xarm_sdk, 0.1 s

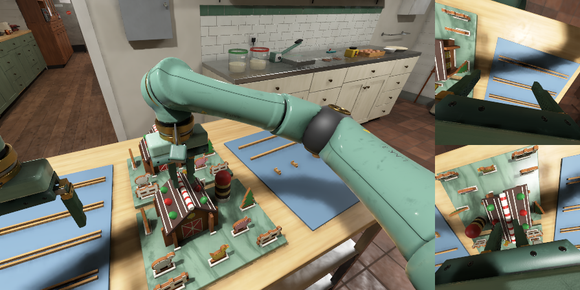R 503 -111 163, 0 0 -100, 1 100 0, 24. L 471 142 180, 0 1 -100, 0 100 1, 110. Base. Head -26 34. Camera 177 -38 478, 74 -36 -56, -44 -90 0
right.set_servo_cartesian([502.6, -110.8, 162.5, -179.9, -0.1, 179.5])
right.set_gripper_position(184)
left.set_servo_cartesian([470.7, 141.5, 179.6, 179.7, -0.1, 179.9])
left.set_gripper_position(850)
base.move(0.0, 0.0, 0.0)
head.move(-25.9, 34.3)

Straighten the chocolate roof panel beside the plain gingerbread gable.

right.set_servo_cartesian([502.1, -138.6, 186.1, -179.9, -0.2, 179.5])
left.set_servo_cartesian([470.6, 141.3, 179.6, 179.6, 0.0, 179.9])
base.move(0.1, -0.2, 0.0)
head.move(-25.7, 34.4)
